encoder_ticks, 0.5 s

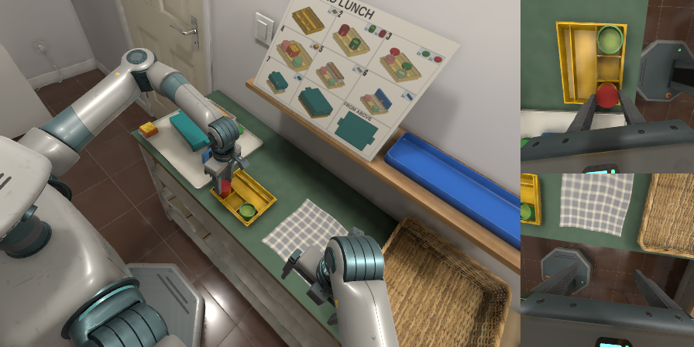R joints 154 75 -129 126 -64 101 -132, 392 -426 189, 0 0 -100, 0 -100 0, 128. L joints 102 18 -95 110 100 -85 12, 509 3 60, 0 1 -100, -98 -19 0, 52. Torso joints 542. Base. Camera 171 -380 825, 49 34 -80, 68 -72 11
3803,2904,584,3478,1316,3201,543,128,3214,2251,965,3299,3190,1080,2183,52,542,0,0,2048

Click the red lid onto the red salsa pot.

3803,2903,583,3477,1316,3201,543,128,3210,2251,962,3299,3185,1082,2183,67,542,0,0,2048
